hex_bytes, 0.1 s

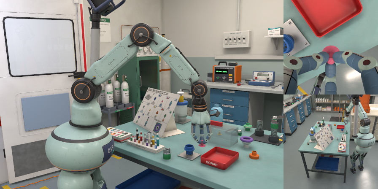R 271 430 1113, 7 100 3, -25 5 -97, 7, tips 0 -12 146, 10 6 145, -9 5 146. Base. Camera 1342, -1 18 98, 100 3 0

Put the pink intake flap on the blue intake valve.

77F7027AD7F27F3752FFF800800800800800800800800800800800800
